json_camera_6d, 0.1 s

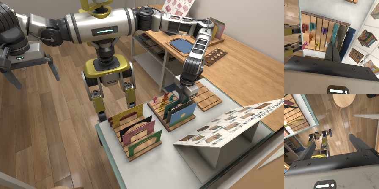R -359 -48 525, -2 68 73, -92 27 -27, 110. L 193 27 750, -2 68 74, 50 64 -58, 1. Base. Camera 700, 2 -68 -73
{"right": {"position": [-0.359, -0.048, 0.525], "rotation": [0.382, 0.683, -0.623, -0.924, 0.269, -0.272], "gripper": 0.110}, "left": {"position": [0.193, 0.027, 0.750], "rotation": [0.868, -0.355, 0.348, 0.497, 0.644, -0.582], "gripper": 0.001}, "base": [0.000, 0.000, 0.000]}

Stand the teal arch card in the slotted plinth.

{"right": {"position": [-0.359, -0.048, 0.525], "rotation": [0.382, 0.683, -0.623, -0.924, 0.269, -0.272], "gripper": 0.110}, "left": {"position": [0.193, 0.030, 0.753], "rotation": [0.868, -0.354, 0.349, 0.497, 0.644, -0.581], "gripper": 0.000}, "base": [0.000, 0.000, 0.000]}
